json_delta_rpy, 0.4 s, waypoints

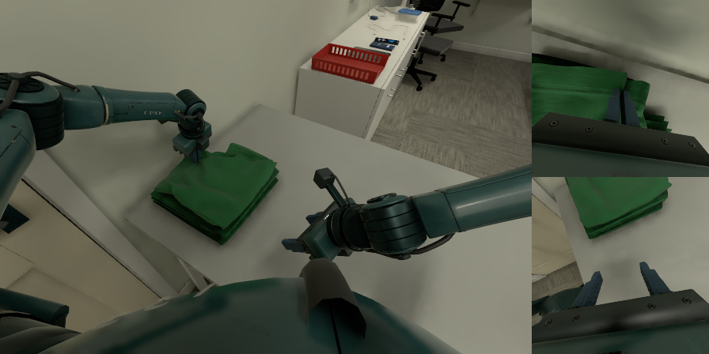R 350 -4 931, 31 48 -82, 84 -54 0, 67. L 587 346 849, 12 21 -97, 95 -30 5, 5. Base. Head 12 48. Camera 106 16 1358, 65 14 -74, 21 -98 0

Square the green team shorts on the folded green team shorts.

{"right": {"position": {"x": 0.3, "y": 0.1, "z": -0.2}}, "left": {"position": {"x": 3.5, "y": -1.4, "z": 8.9}, "rotation": {"roll": -0.4, "pitch": -0.1, "yaw": -0.4}, "grip": 0.06}, "base": {"forward": 0.0, "left": -0.1, "turn_left": 0.0}, "head": {"pan": 0.1, "tilt": 0.0}}
